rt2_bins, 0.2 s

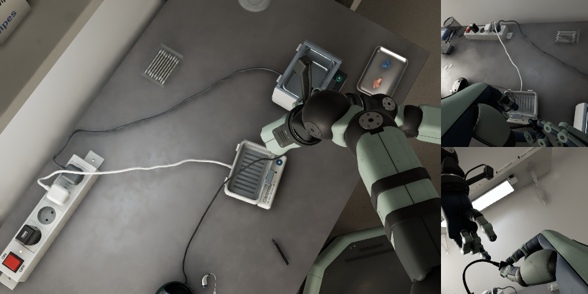R 484 296 183, -41 91 1, 80 36 49, 0, tips 12 32 105, 13 48 106, 5 38 54, -8 35 48. L 468 324 223, 29 -40 -87, 16 -88 46, 25, tips 13 -13 104, 12 -65 105, 6 -36 62, -8 -34 55. Camera 258 506 1037, 24 -7 -97, -23 -97 1

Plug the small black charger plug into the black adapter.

0 127 128 128 125 151 117 255 128 128 128 128 128 128 128 128 128 128 128 128 125 128 130 132 111 133 176 128 128 128 128 128 128 128 128 128 128 128 128
